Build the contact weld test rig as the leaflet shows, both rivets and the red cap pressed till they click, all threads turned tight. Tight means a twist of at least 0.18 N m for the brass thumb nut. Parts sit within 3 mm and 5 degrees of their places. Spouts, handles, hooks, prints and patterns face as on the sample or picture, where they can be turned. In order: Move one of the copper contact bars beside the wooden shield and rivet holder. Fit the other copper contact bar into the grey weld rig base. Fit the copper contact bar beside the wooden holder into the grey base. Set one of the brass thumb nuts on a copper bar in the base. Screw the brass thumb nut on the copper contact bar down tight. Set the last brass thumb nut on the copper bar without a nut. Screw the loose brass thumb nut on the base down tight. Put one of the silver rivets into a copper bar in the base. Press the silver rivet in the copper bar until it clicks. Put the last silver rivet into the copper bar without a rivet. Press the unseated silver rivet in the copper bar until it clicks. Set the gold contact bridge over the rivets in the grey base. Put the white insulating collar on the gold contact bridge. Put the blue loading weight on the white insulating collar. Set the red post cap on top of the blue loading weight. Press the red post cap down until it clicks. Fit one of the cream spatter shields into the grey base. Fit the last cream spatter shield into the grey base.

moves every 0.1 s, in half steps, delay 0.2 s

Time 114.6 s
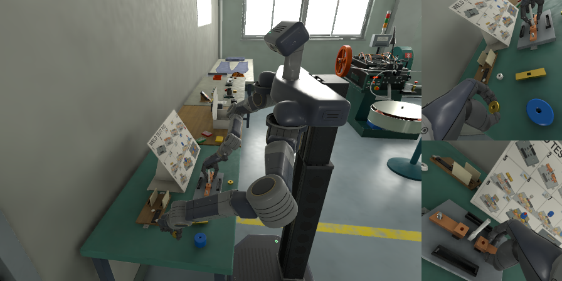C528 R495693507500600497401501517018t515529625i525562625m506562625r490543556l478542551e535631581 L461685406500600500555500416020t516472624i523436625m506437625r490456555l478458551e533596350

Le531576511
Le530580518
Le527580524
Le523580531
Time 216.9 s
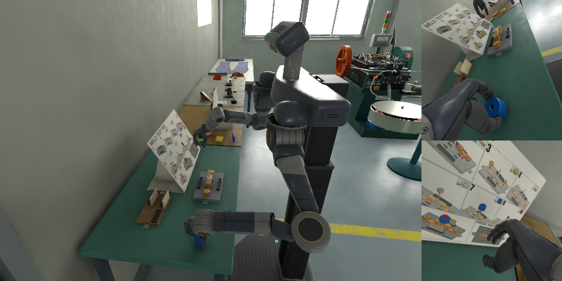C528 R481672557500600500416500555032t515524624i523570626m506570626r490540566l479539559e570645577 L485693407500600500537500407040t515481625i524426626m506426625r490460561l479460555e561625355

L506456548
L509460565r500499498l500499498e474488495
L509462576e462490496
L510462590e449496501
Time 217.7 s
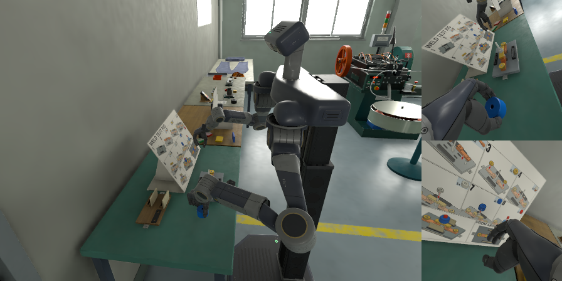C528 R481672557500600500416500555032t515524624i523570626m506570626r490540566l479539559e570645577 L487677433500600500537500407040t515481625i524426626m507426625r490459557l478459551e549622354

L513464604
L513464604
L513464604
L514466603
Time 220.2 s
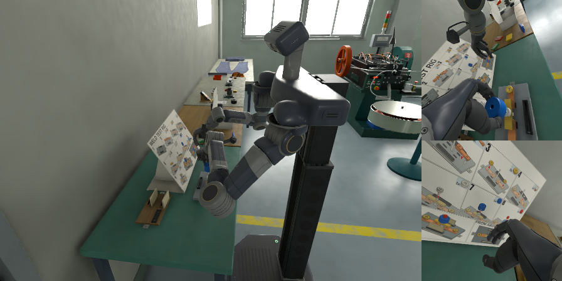C528 R481672557500600500416500555032t515524624i523570626m506570626r490540566l479539559e571645577 L493667494499600500537501407040t515481625i524426626m507426625r490458556l478458551e502631392

L501532499
L501536499
L501528499
L501516499e501502499
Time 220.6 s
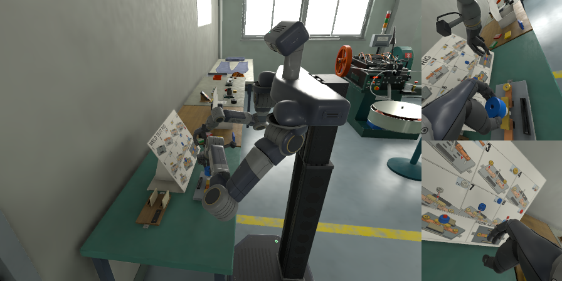C528 R481672557500600500416500555032t515524624i523570626m506570626r490540566l479539559e571645577 L493674494499600500537501407040t515481625i524426626m507426625r490458556l478458551e504634392

L503506497e499496499
hold
hold
hold
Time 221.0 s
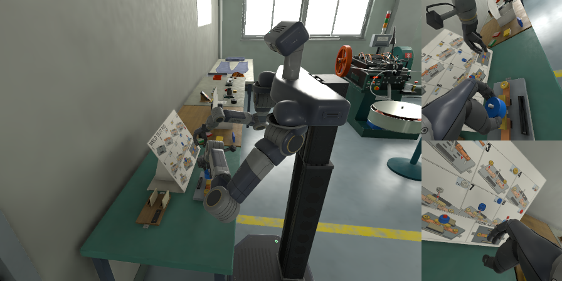C528 R481672557500600500416500555032t515524624i523570626m506570626r490540566l479539559e571645577 L493678494499600500537501407040t515481625i524426626m507426625r490458556l478458551e505635391

hold
hold
L501498499
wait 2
R503486503501498501500 L501500499t500486498i499507499m500507498r500499500
R506470508501492501500 Lt500501500i500501500m500501500r500500499
R512452517500482500500e510470530 Lt500501500i500498500m500498500r500501500
R516440527500474500500 L501498499t500502500i500497500m500497500r500501500
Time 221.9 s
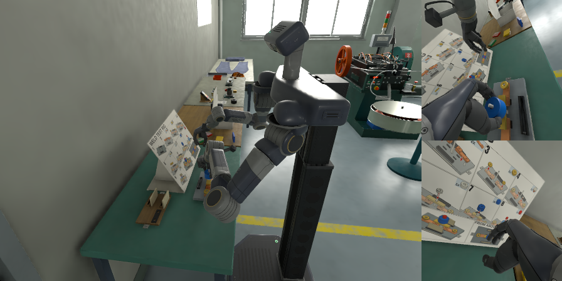C528 R481670558500600500416500554032t515524624i523570626m506570626r490540566l479539559e571645577 L493678494499600500537501407041t515482625i524426626m507426625r490458556l478458551e505635391

R517436537500470500500 L503496497t500503500i500496500m500496500
R520438539500466500500 L503492497t500507500i500493500m500493500r500500502l500501501
R520448539500462500500 L501482499i499493500r500501503l501502505
R520458539500462500500 L500472497t500502500i499497500m500498500r500501507l500501504
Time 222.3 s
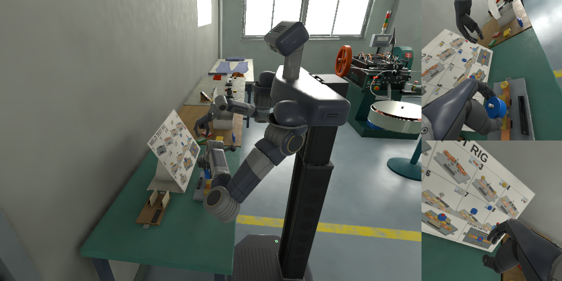C528 R484658565500600500407500536032t515524624i523570626m506570626r490540566l479539559e575637584 L493677494499600500537501407048t515485625i525422626m507422625r490459556l478458551e505635391

R520468539499462501500 L490458487500504500500t500508500i499492500m500492500l501502504
R520476539499462501500 L474450475500508500500t500515500i500485500m500484500l501501504
R520486539500462500500 L451462455500514500500r500500502l501501504
R520492539501462499500 L431480439500520500500i500492499r500500502
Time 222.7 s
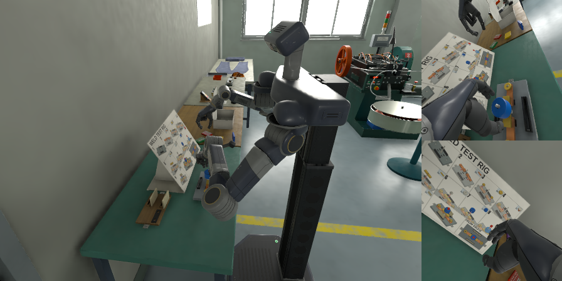C528 R488650574500600500400500508032t515524624i523570626m506570626r490540566l479539559e584629587 L491670492499600500535501406064t515493625i524413626m507414626r490460563l478461556e504632390

R520500539500462500500 L421490432500522500500r500500502
R520506539500462500500 L420496430500522500500
R520514539500462500500e504490504 L421500429500522500500r500500501
R520520539500462500500 L423502430500522500500
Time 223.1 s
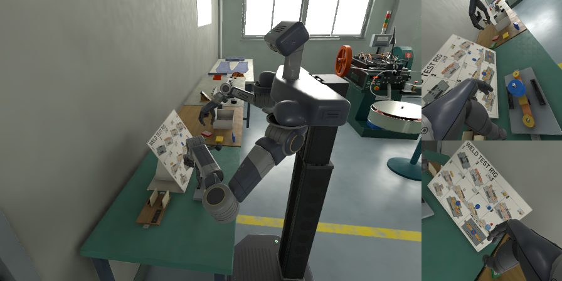C528 R492649583500600500402500479032t515524624i523570626m506570626r490540566l479539559e589626587 L476666479499600500521500402087t515505625i524402625m507402625r490460565l479461559e504624381

R522526541500462500500 L421506432499522499500
R520530539501462499500 L421508432499522499500
R520538539501462499500 L424508432500522500500e482484513
R520544539501462501500 L428508436500522500500
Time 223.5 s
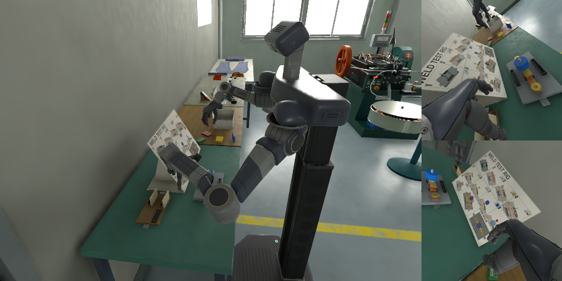C528 R497654592500600499412500452032t515524624i523570626m506570626r490540566l479539559e589625588 L458667464500600500505500400088t515505625i524402625m507402625r490460566l479461559e505622378

R520550539501464501500 L437508444500518500500
R520552539500464500500 L451508455499514501500
R519550532500468500500 L466506466499510501500
R516544527503474500500 L477504478500508500500
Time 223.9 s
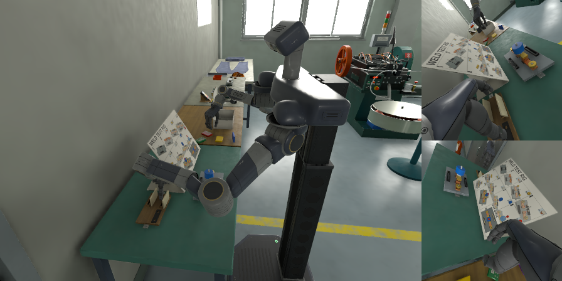C528 R501664601500600500429500430032t515524624i523570626m506570626r490540566l479539559e585626589 L443669451501600501490501400088t515505625i524402625m507402625r490460566l479461559e501619382

R512534520503482500500e483494509 L487502485
R509524511501488499500 L494502492499502501500
R506512506500492500500
R503506503
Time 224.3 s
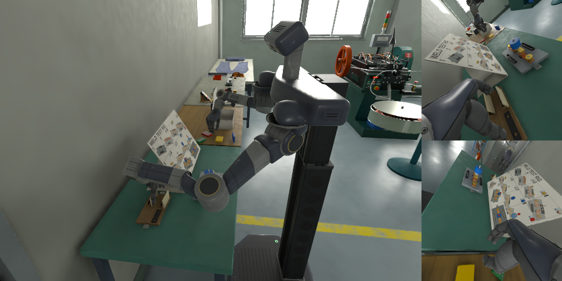C528 R503673607500600500442500418032t515524624i523570626m506570626r490540566l479539559e580625590 L438670447501600500485500401088t515505625i524402625m507402625r490460566l479461559e498617385

hold
hold
hold
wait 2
R501496496
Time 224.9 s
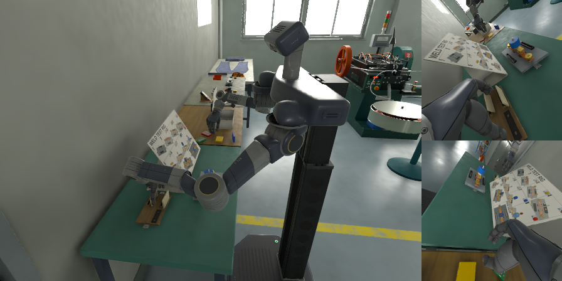C528 R504675608500600500445500417032t515524624i523570626m506570626r490540566l479539559e579625591 L438670447500600500485500401088t515505625i524402625m507402625r490460566l479461559e498617385

hold
hold
hold
B503498502
B511492506
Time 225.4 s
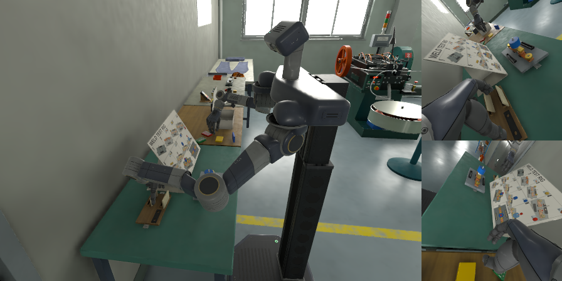C528 R504675608500600500444500417032t515524624i523570626m506570626r490540566l479539559e579625591 L438670447500600500485500401088t515505625i524402625m507402625r490460566l479461559e498617385

B522484512
B532476519
B540470524
B546467527
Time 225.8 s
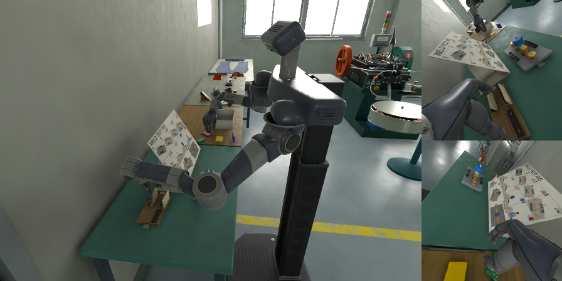C528 R495674610499600500447500415032t515524624i523570626m506570626r490540566l479539559e572625594 L434669447500600500488500401088t515505625i524402625m507402625r490460566l479461559e495617387

B549465528
B548466527
B544469525
B538473522
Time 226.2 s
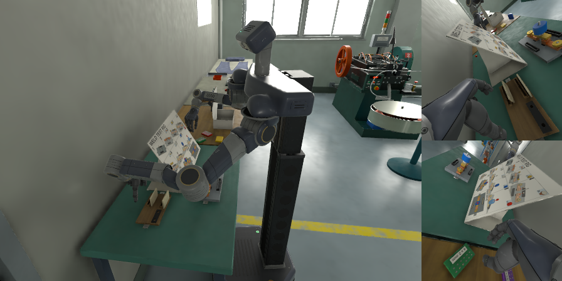C528 R463675619500600499454500411032t515524624i523570626m506570626r490540566l479539559e543625608 L415670452500600500496500400088t515505625i524402625m507402625r490460566l479461559e483617396

B529479517
B518487511
B507495505
hold
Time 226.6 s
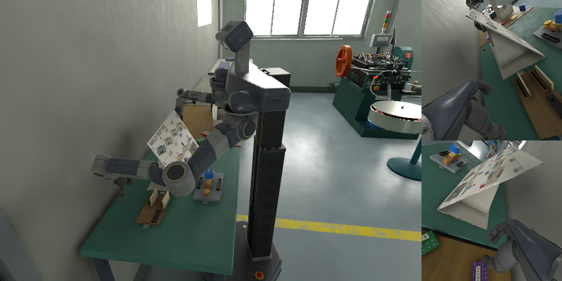C528 R439675623501600499459500409032t515524624i523570626m506570626r490540566l479539559e519625618 L401670454500600500502500400088t515505625i524402625m507402625r490460566l479461559e472617402

L507496496
hold
hold
hold
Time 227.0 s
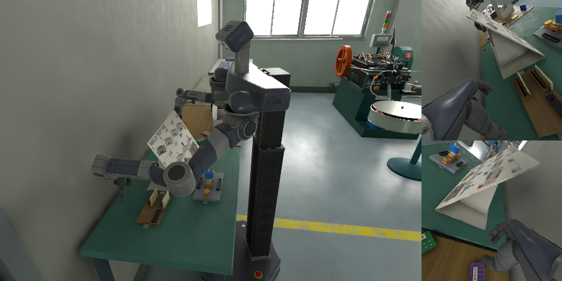C528 R439674622500600500460500408032t515524624i523570626m506570626r490540566l479539559e516625619 L403670452500600500502500400088t515505625i524402625m507402625r490460566l479461559e472617402

hold
hold
hold
hold
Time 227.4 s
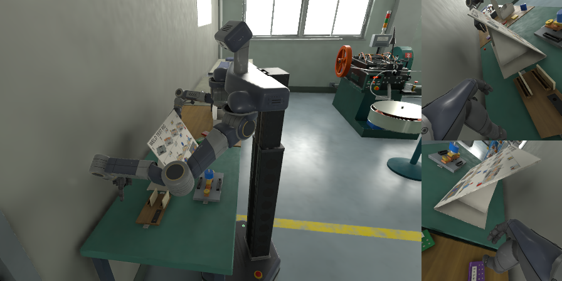C528 R438675623500600499460500408032t515524624i523570626m506570626r490540566l479539559e515625619 L401670453500600500502500400088t515505625i524402625m507402625r490460566l479461559e471617403

R493498490500498500500
R480500478501494501500
R466502461501490504500
R453504445501486504500
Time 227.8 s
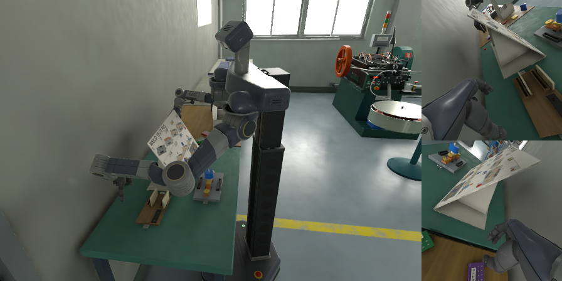C528 R437675621500600500461500408032t515524624i523570626m506570626r490540566l479539559e515625619 L402670453500600500502500400088t515505625i524402625m507402625r490460566l479461559e471617403

R441510431503484506500
R433516426503482506500e440504492
R431522425502482507500e433504488
R435528429502482507500e433506482
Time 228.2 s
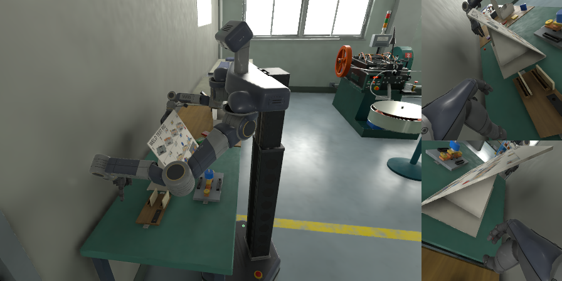C528 R425677609496600501471500404032t515524624i523570626m506570626r490540566l479539559e507627618 L402670453500600500502500400088t515505625i524402625m507402625r490460566l479461559e471617403

R448534441502486507500e446508481
R464536457500490506500
R480532475500494503500
R493528490
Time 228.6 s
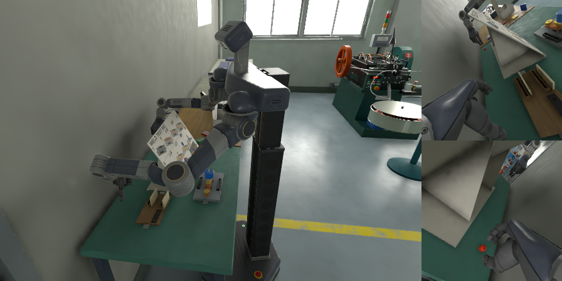C528 R412684595492600501483500401032t515524624i523570626m506570626r490540566l479539559e493628615 L401670453500600500502500400088t515505625i524402625m507402625r490460566l479461559e471617403

R500518497
R501508499
R503502500
hold
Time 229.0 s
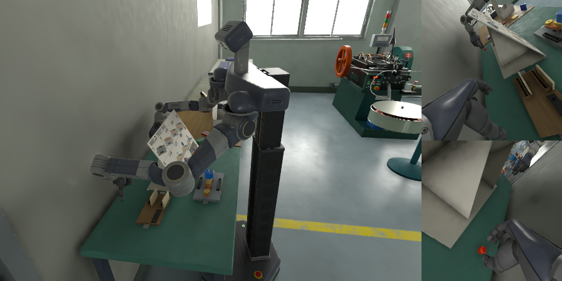C528 R410689593492600501485500401032t515524624i523570626m506570626r490540566l479539559e490630612 L402670453500600500502500400088t515505625i524402625m507402625r490460566l479461559e471617402

hold
hold
R501502499501498501500
R501510499
R503522497500500500500
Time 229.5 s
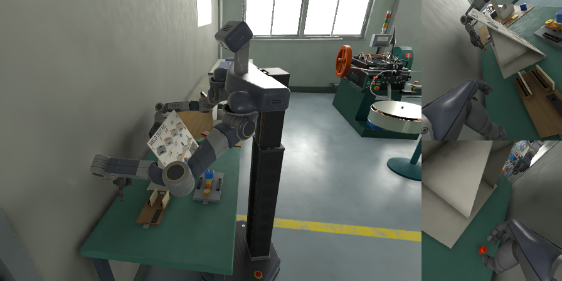C528 R410690593492600501485500401032t515524624i523570626m506570626r490540566l479539559e490630612 L402670453500600500502500400088t515505625i524402625m507402625r490460566l479461559e471617403

R503530497t500504500i500494500m500495500
R501526499t500505500i500493500m500494500
R501514499t500505500i500493500m500494500
Rt500505500i500493499m500494499
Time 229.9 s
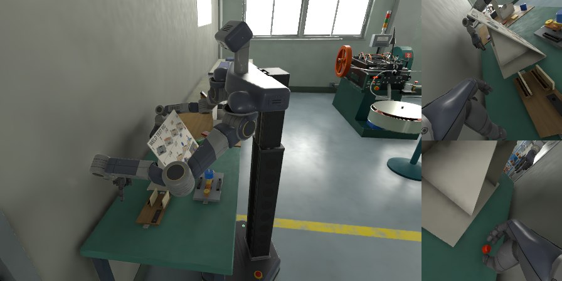C528 R410695593492600501485500401027t515525624i523567626m506568626r490540566l479539559e489632611 L402670453500600500502500400088t515505625i524402625m507402625r490460566l479461559e471617403

Rt500504500i500493499m500494499
Rt500504500i500494500m500494500
Rt500499500i501500500m500495500
Rt500503499i500499499m500500499
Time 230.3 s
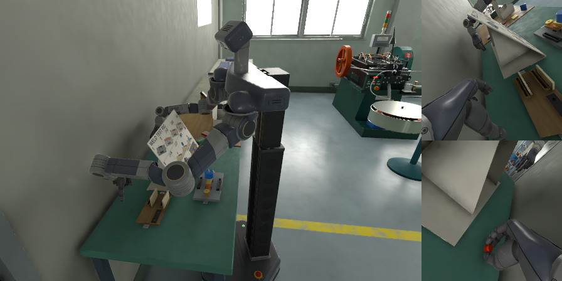C528 R410696593491600501485500401015t515530625i524559626m506560625r490540566l479539559e489633610 L402670453500600500502500400088t515505625i524402625m507402625r490460566l479461559e471617403

Rt501508498i499497499m500499499r500500499
Rt501511497i499496498m500498498r500500497l500500497
Rt501509498l501500497
Ri499495498m499496498r500500497
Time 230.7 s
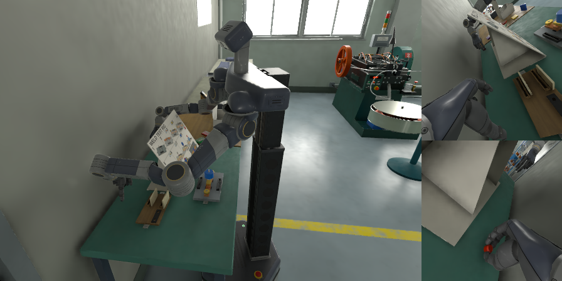C528 R410696593491600501485500401013t515531624i524559626m507560625r490540565l479539559e489633610 L402670453500600500502500400088t515505625i524402625m507402625r490460566l479461559e471617403

R501492499r500500497l501501498
R503484500i499495499l500500498
R504474501t500508498r500500497l500500498
R507466504500502500500r500500497l500500498
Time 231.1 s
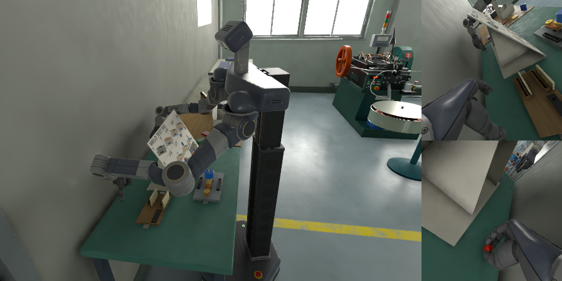C528 R410695593491600501485500401012t515532624i524558625m506559625r490540561l479540555e489633610 L402670453500600500502500400088t515505625i524402625m507402625r490460566l479461559e471617403

R516458513500506500500e520486517
R529456522500510500500t501509498r500501498l500501498e533486521
R541458535500514500500
R551462545500518500500
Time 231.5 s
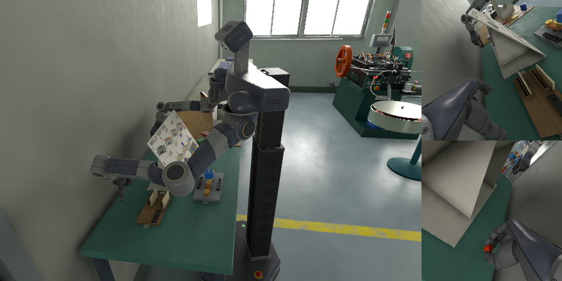C528 R412688595491600502482500402012t515532624i524558625m506559625r491540558l479540553e492631613 L402670453500600500502500400088t515505625i524402625m507402625r490460566l479461559e471617403

R561462552500520500500r499501499l500501499
R569462556500522500500e574496510
R572464561500524500500e575494506
R573466563499526499500r500502499e572494500
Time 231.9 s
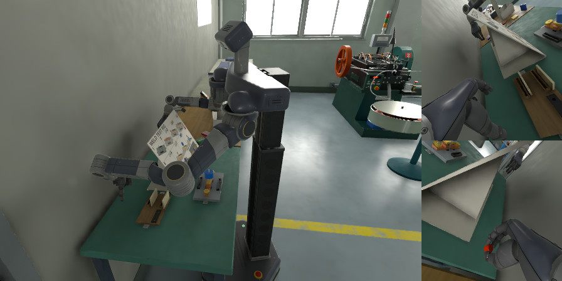C528 R423679605491600503469500405012t515532624i524558625m506559625r490541557l478541552e505630616 L402670453500600500502500400088t515505625i524402625m507402625r490460566l479461559e471617403

R569472559499524499500e564494498
R560478553500520500500t501510497i499494498m500495499e554494496
R547484540500516500500t501511497i499493498
R533488529500512500500m500495498
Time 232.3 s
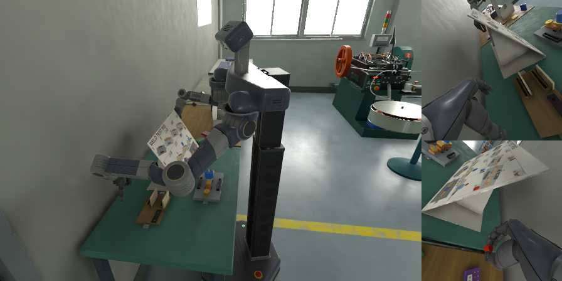C528 R439673619492600504452500413012t515532624i524558625m506559625r490543556l478542551e522629617 L402670453500600500502500400088t515505625i524402625m507402625r490460566l479461559e471617403

R519494515
R510498507501502499500e500508494
R506498503501502499500
hold
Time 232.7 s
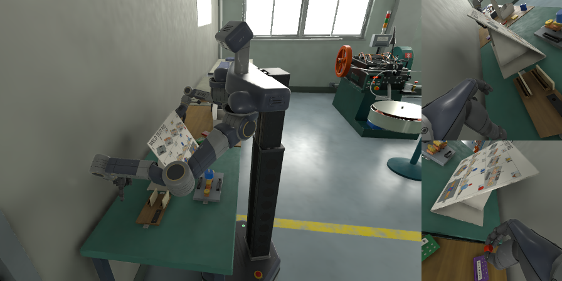C528 R445671625492600505445500416011t514532624i524558625m506559625r490543556l478541551e528629615 L402670453500600500502500400088t515505625i524402625m507402625r490460566l479461559e471617403

hold
B499500500
B493504500
B481512499
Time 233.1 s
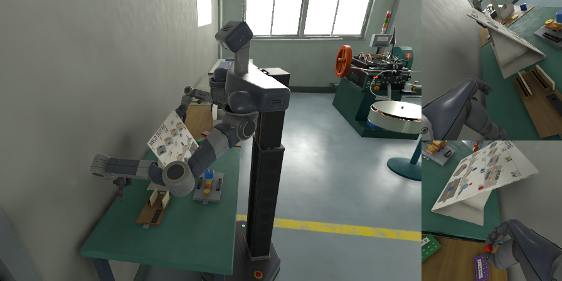C528 R445671625493600505445500417011t514532624i524558625m506559625r490543556l478541551e528630615 L402670453500600500502500400088t515505625i524402625m507402625r490460566l479461559e471617403

R507496496 B467520499
B457525499
R513492493 B453528499
B453528499
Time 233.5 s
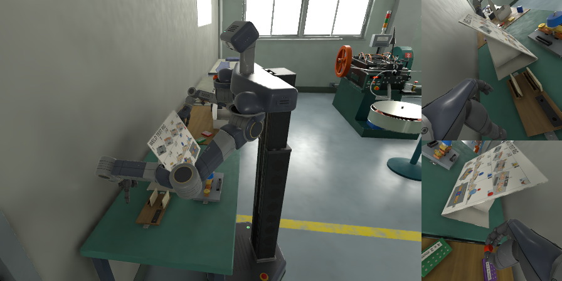C528 R455672621493600505445500417011t514532624i524558625m506559625r490543556l478541551e537630611 L411670449501600500502500400088t515505625i524402625m507402625r490460566l479461559e479617399

B458525499
B467519499
B480512499
B492504500
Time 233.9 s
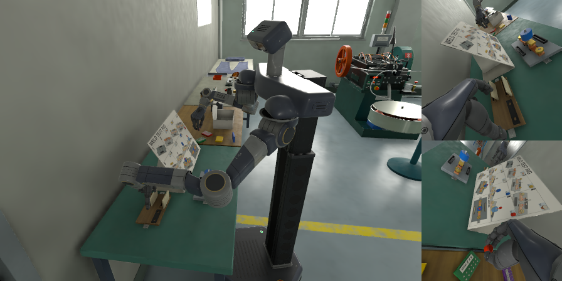C528 R478671611492600505444500417011t514532624i524558625m506559625r490543556l478541551e558630601 L434670439500600500502500400088t515505625i524402625m507402625r490460566l479461559e500617390

hold
hold
hold
hold
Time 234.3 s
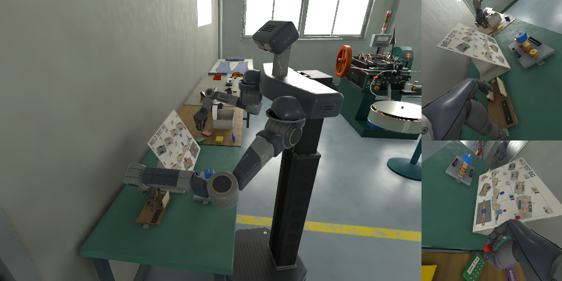C528 R481671610493600505444500417011t514532624i524558625m506559625r490543556l478541551e564630599 L436670438500600500502500400088t515505625i524402625m507402625r490460566l479461559e506617387

hold
hold
hold
hold
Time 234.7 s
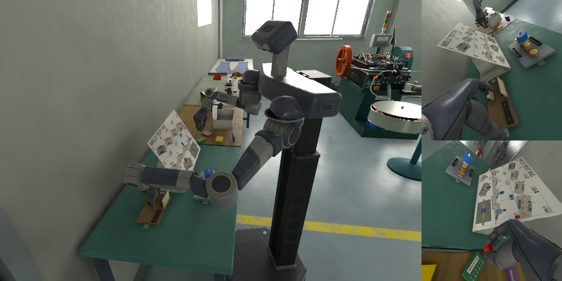C528 R481671610493600505444500417011t514532624i524558625m506559625r490543556l478541551e564630599 L437670438500600500502500400088t515505625i524402625m507402625r490460566l479461559e506617387

hold
R500494494500498500500 L499496510500502503500t500501500i500499500m500498500
R498490487500496500500 L496496524502506507500
R491488477500492500500 L489498548502510513500
